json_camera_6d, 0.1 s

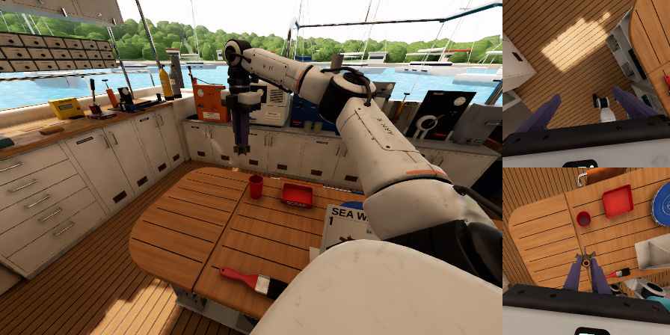R -34 -89 592, 0 84 54, 75 36 -56, 22. L -468 241 155, 0 84 54, 69 -39 61, 128. Base. Head -46 33. Camera 596, 0 -84 -54
{"right": {"position": [-0.034, -0.089, 0.592], "rotation": [0.663, -0.407, 0.628, 0.748, 0.360, -0.557], "gripper": 0.022}, "left": {"position": [-0.468, 0.241, 0.155], "rotation": [-0.721, -0.374, 0.583, 0.693, -0.391, 0.606], "gripper": 0.128}, "base": [0.000, 0.000, 0.000], "head": [-0.804, 0.571]}

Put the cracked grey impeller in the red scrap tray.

{"right": {"position": [0.001, -0.079, 0.612], "rotation": [0.670, -0.399, 0.626, 0.742, 0.359, -0.566], "gripper": 0.000}, "left": {"position": [-0.468, 0.240, 0.155], "rotation": [-0.721, -0.374, 0.583, 0.693, -0.390, 0.606], "gripper": 0.128}, "base": [0.000, 0.000, 0.000], "head": [-0.804, 0.571]}
